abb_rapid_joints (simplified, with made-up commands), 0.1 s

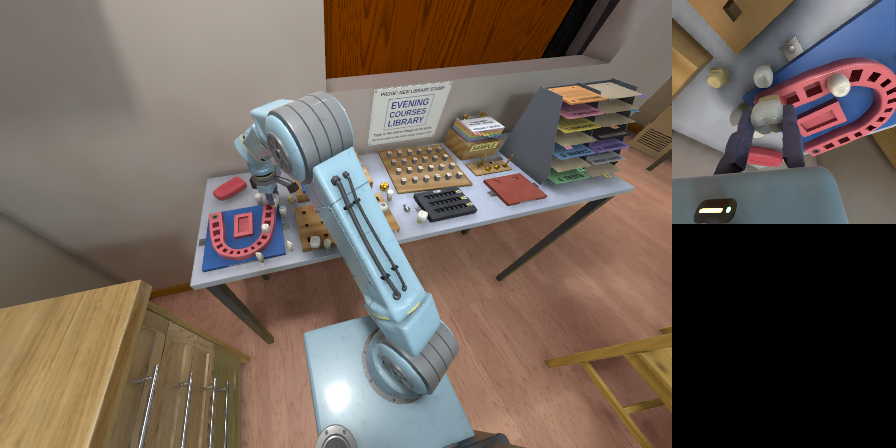R joints -29 37 -6 89 -13 64 -63, 566 239 1015, 0 0 -100, -92 38 0, 33. Torso joints 552. Base. Head -14 51. Camera 14 166 1533, 61 -16 -78, -25 -97 0
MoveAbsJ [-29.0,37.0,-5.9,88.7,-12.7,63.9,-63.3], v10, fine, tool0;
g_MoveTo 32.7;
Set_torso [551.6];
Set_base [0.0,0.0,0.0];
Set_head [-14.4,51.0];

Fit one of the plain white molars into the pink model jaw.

MoveAbsJ [-29.7,38.0,-3.5,88.9,-13.8,62.3,-70.3], v200, fine, tool0;
g_MoveTo 27.2;
